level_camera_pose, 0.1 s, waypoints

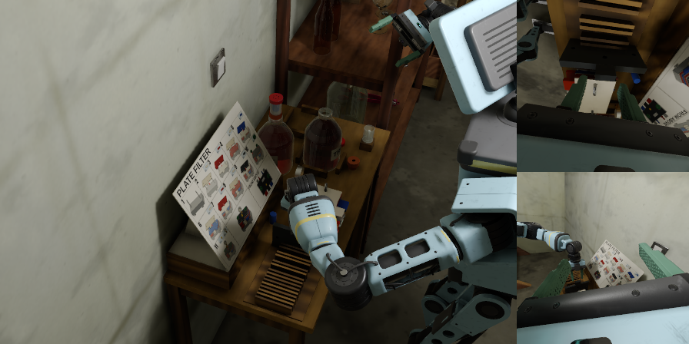R 349 966 1454, -81 7 -59, -56 -43 71, 110. L 125 1379 1182, 6 95 30, -88 -9 46, 50. Base. Camera 1544, 0 71 71, 100 0 0
R587742614419507441444457571110 L531845546506595530412491546050 B500500500

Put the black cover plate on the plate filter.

R587741614419507442445457571110 L529844544513593534408498540050
